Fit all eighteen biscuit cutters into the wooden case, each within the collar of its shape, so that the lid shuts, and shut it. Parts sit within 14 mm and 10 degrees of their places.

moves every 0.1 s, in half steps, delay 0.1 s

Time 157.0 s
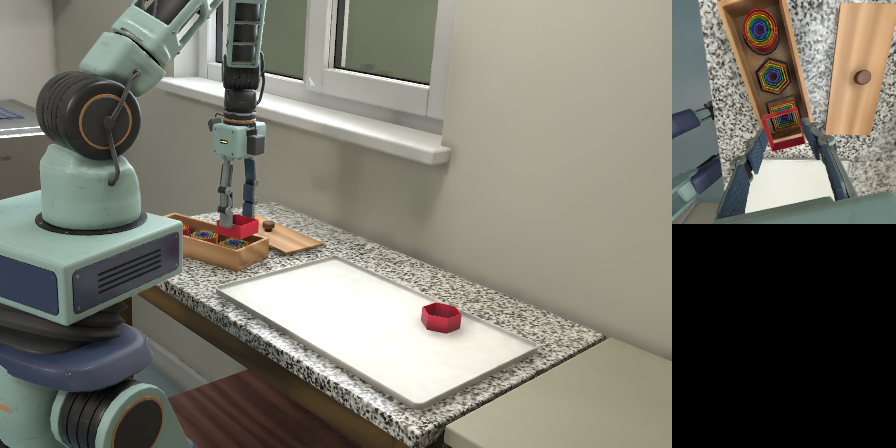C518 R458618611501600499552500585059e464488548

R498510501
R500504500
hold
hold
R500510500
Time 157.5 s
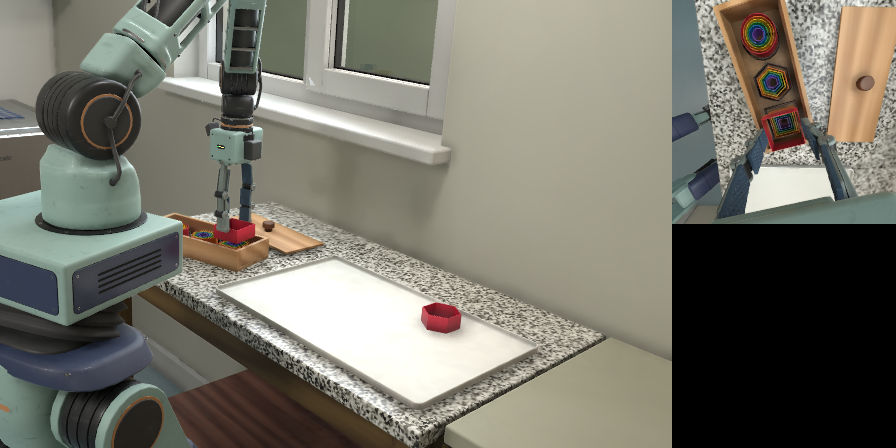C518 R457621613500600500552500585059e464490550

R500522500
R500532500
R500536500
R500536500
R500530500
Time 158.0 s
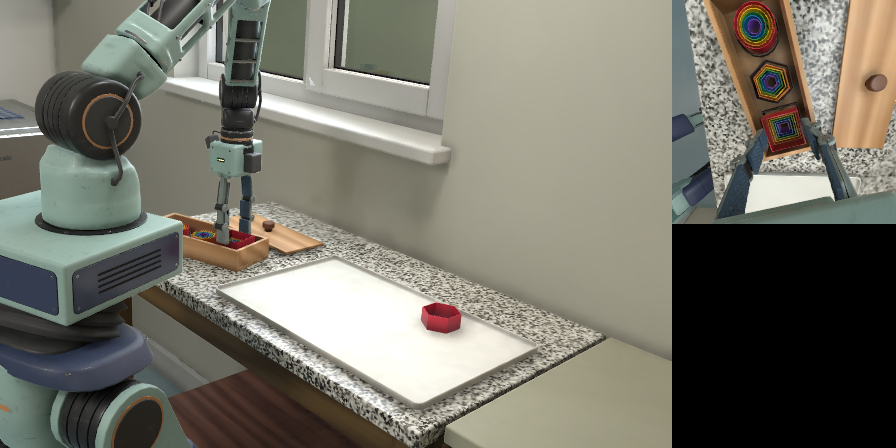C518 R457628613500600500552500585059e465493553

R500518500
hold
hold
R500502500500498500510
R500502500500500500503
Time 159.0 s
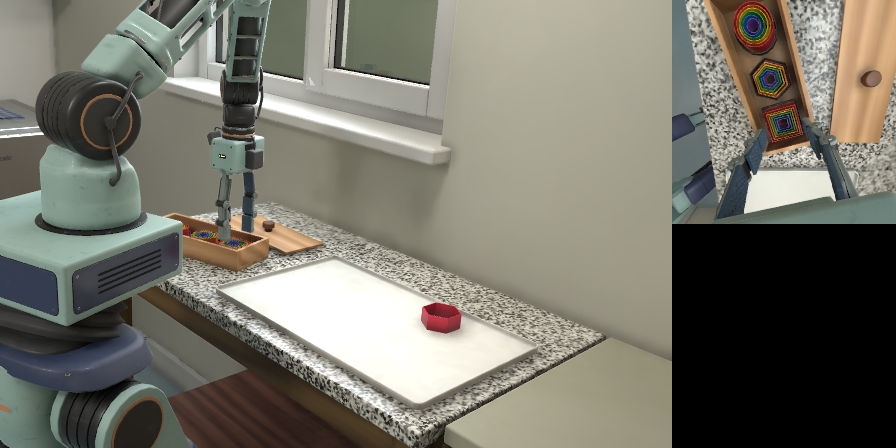C518 R461623610500600500556500583062e466490548

R582486445500522500500
R587496438498520501500
R591500437498520501500
R589500438500522500500
R589500438500522500500
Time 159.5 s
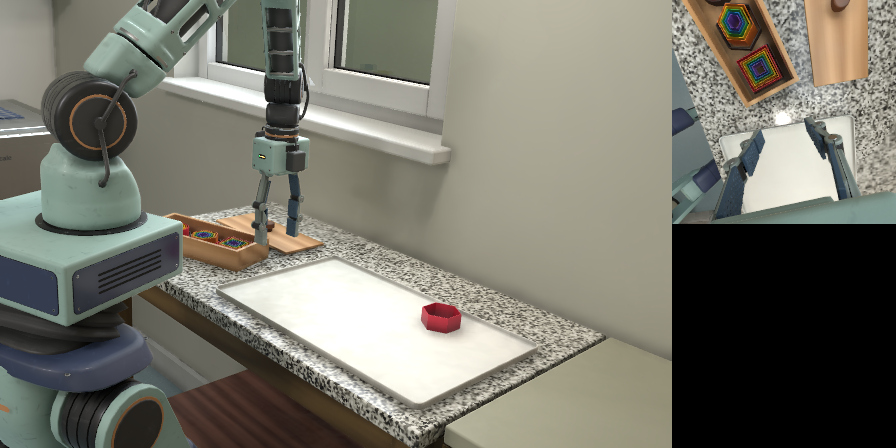C518 R482621595500600500570500572071e472487537

R589500438500522500500
R591500437499522498500e528504453
R589500438499520498500e528508456
R589500438500520500500
R589500438500522500500
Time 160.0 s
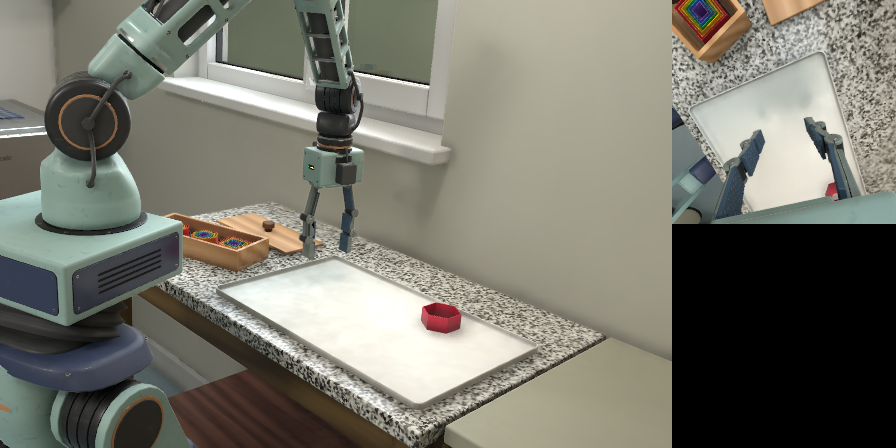C518 R507621578500600500583500556071e479487524

R589500438499522498500
R589500438499520498500
R589500438500520500500
R589500438500522500500
R591500437499522498500
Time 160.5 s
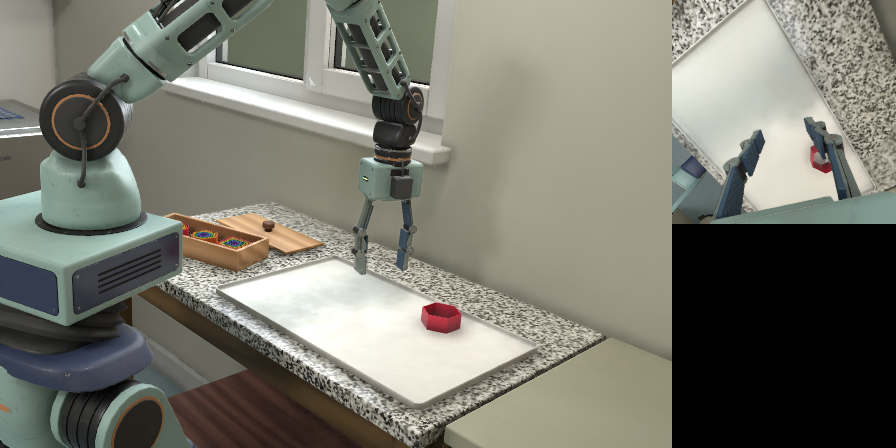C518 R534621559499600500593501536071e487493512

R586506441500522497500
R582516445502522499500
R567524452500520500500
R548528467499516498500
R527524483499510498500
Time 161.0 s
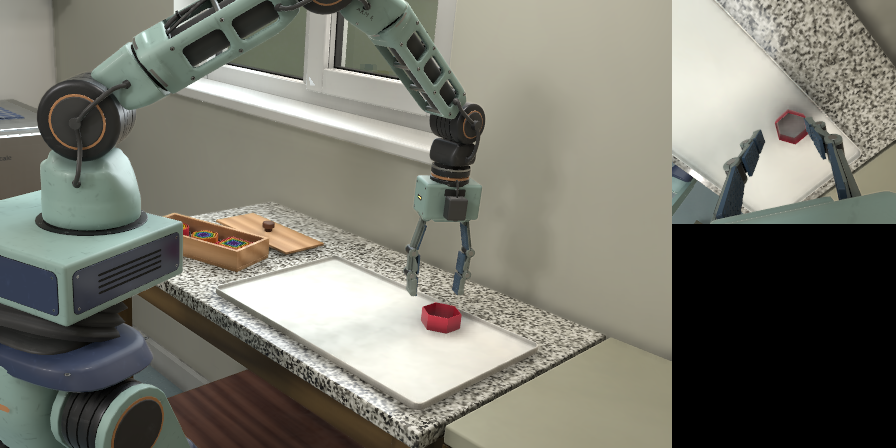C518 R552625546499600500598501519071e494500507

R510514497
R503506500
hold
hold
hold
R498512501e505506493
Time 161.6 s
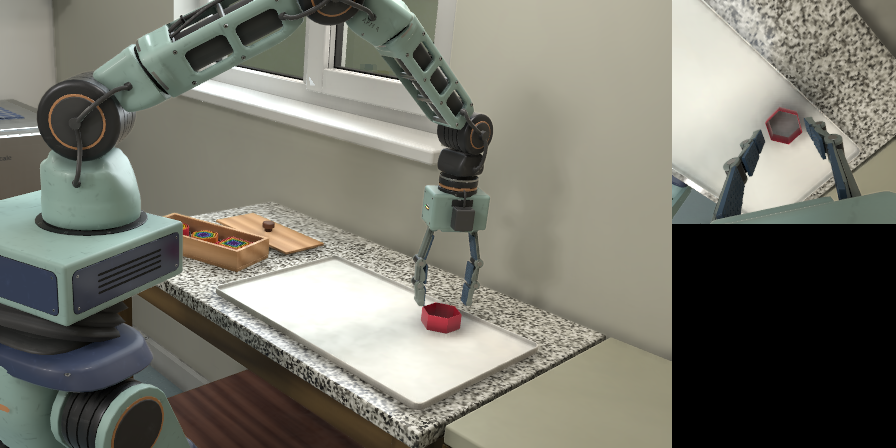C518 R555627545500600500599500516071e496504507

R497522500
R499524498
R500514500
hold
R500502500
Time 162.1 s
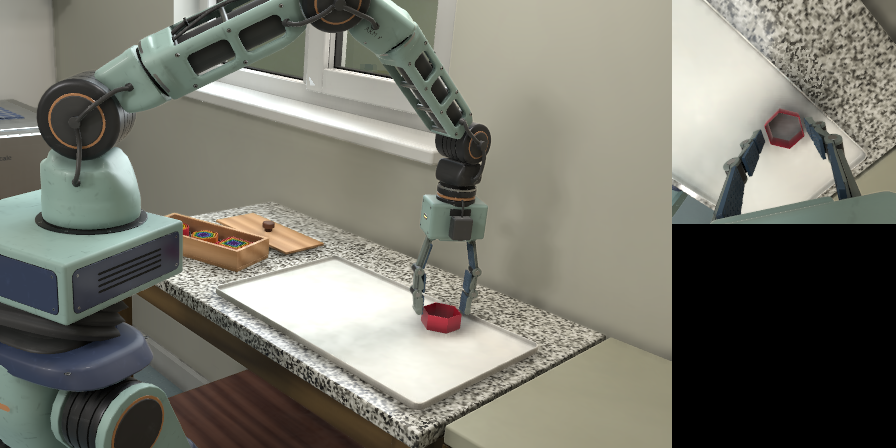C518 R554632544500600500599500517071e498506507

hold
hold
R500500500500500500485
hold
hold
hold
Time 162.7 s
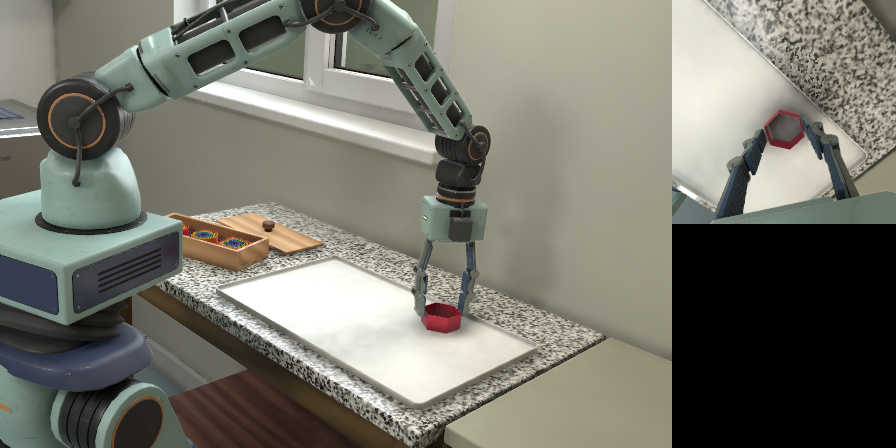C518 R554632544500600500599500517059e498506507

R500496500500500500495
R500476500
R497452503
R485434510500502500500
R470432520500504500500
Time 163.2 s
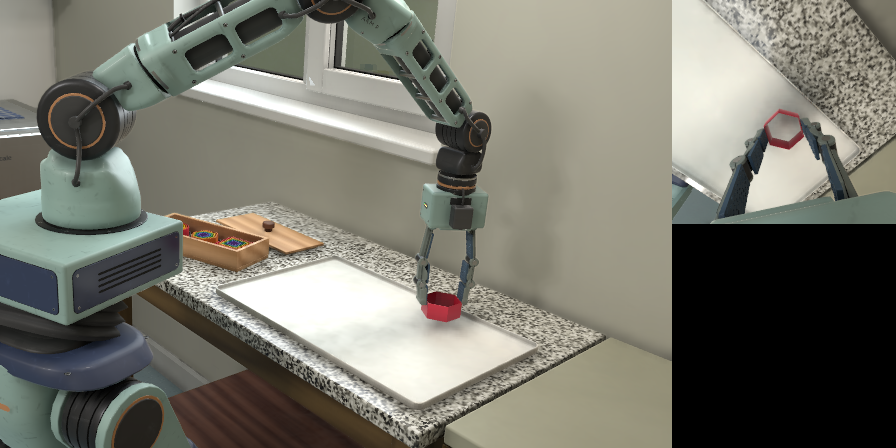C518 R554625545500600500599500516059e496503506

R446450535500504500500
R426474549
R417492556498504501500
R415498558
R412500557501504502500
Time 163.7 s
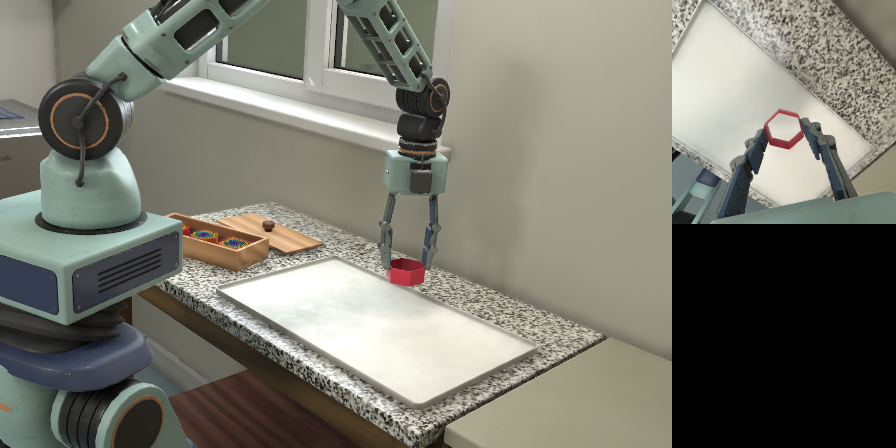C518 R534616558501600500599500512059e484489513

R414500556501504502500
R415500558498504501500
R417500556498504501500
R415500558501504502500e473488530
R416500555501504502500e473490530
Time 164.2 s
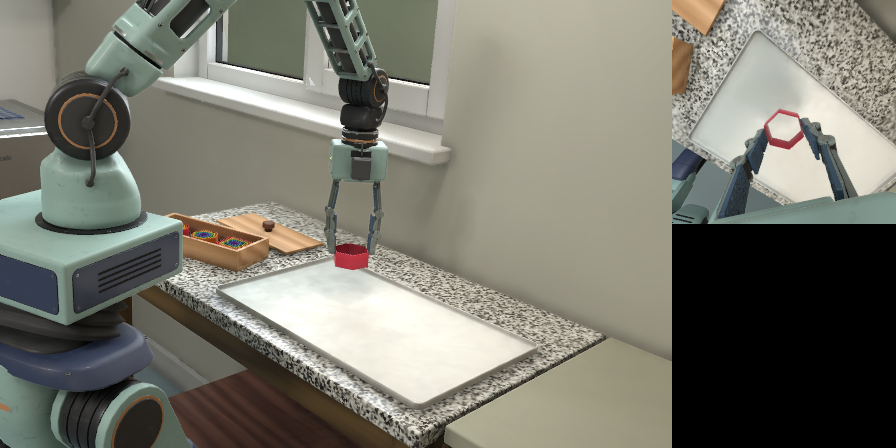C518 R513616573500600500600500509059e476484521

R416500555500504500500e471490537
R415500558
R415500558500504500500
R415500558
R414500559501504502500
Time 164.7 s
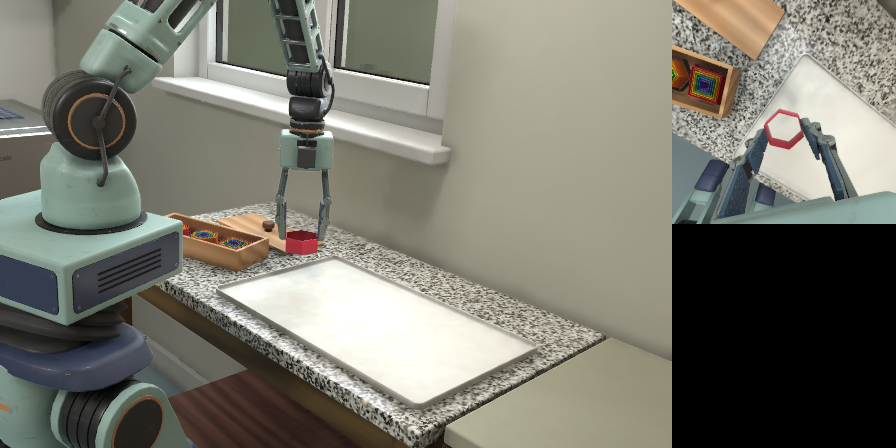C518 R490616588501600500600499505059e468481532

R414500556501504502500
R416500555501504502500
R417500556500504500500
R415500558498504501500
R415500558
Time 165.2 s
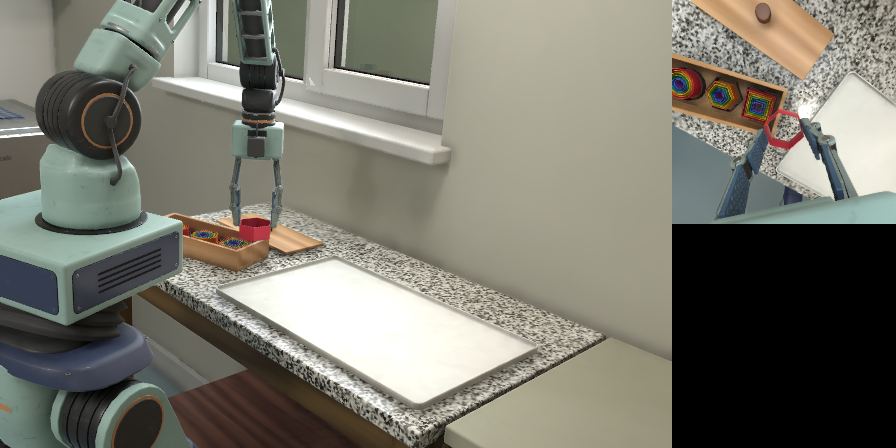C518 R464616606501600499600499501059e457482546

R416502555501504502500
R414502556
R421506553501502502500e474518537
R432512546501502502500e480522538
R459518535e487522532
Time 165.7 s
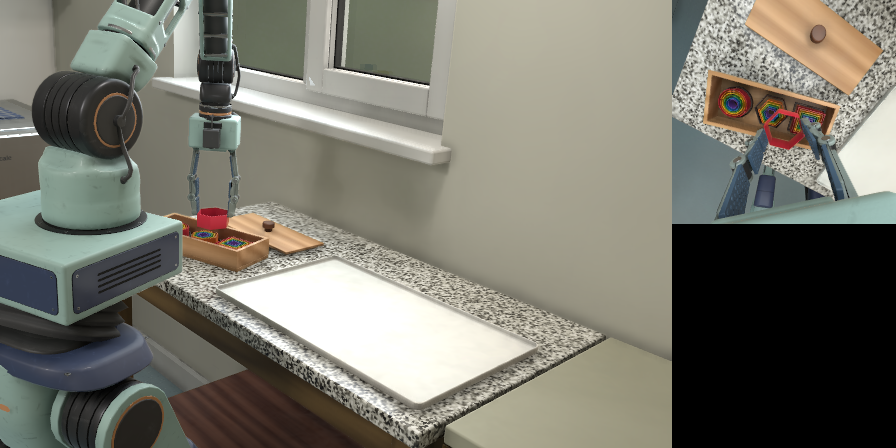C518 R444617619500600500600500498059e449485555

R483520520e495518522
R498516510e502512512
R501508504e502508506
Re500502503
hold
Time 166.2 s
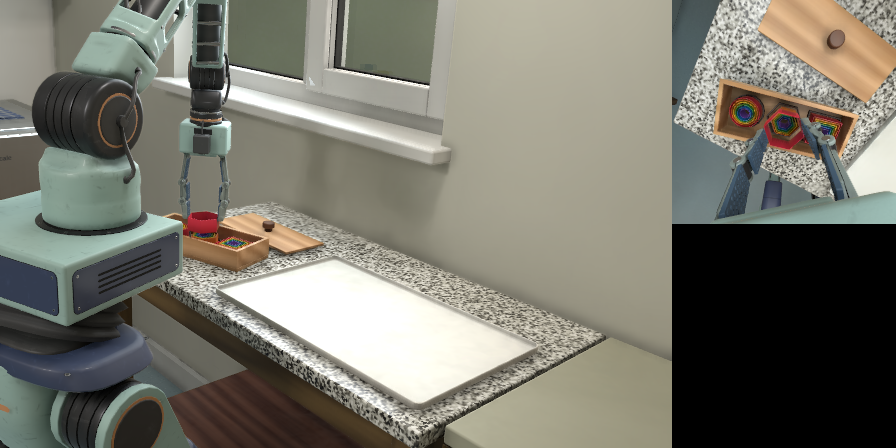C518 R440621623500600500600500498059e448489560

hold
R500502500
R500502500
R500510500
R500522500
R500532500
